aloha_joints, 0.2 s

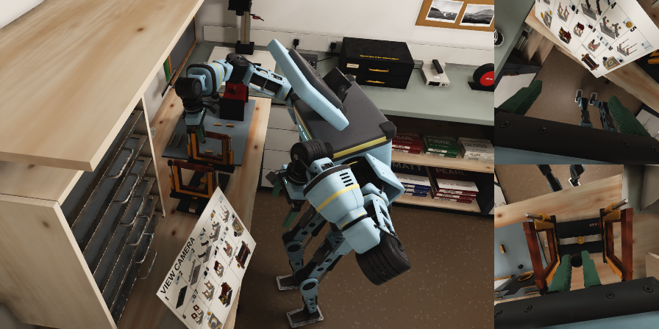R joints 127 27 -92 79 116 -103 -105, 494 -140 307, -16 6 -99, 34 94 0, 18. L joints 143 68 -83 132 115 -104 67, 317 289 353, 26 0 -97, 0 -100 0, 110. Torso joints 480. Base. Camera 592 953 1175, -18 -71 -68, -98 22 3
[2.497, 1.195, -1.447, 2.307, 2.004, -1.819, 1.175, 1.00, 2.215, 0.469, -1.610, 1.379, 2.032, -1.802, -1.826, 0.16, 0.480, 0.000, 0.000, 0.000]

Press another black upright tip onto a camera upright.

[2.500, 1.193, -1.445, 2.306, 2.007, -1.820, 1.177, 1.00, 2.222, 0.401, -1.606, 1.372, 2.054, -1.775, -1.785, 0.00, 0.479, 0.000, 0.000, 0.000]
